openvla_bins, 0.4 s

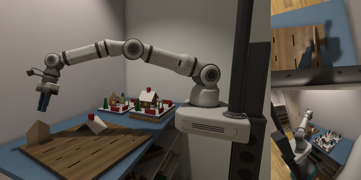R -423 85 768, -20 97 -13, -82 -9 57, 20. Base. Camera 387, 0 -98 -17

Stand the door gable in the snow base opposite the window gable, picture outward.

124 139 122 127 128 130 47 128 128 128
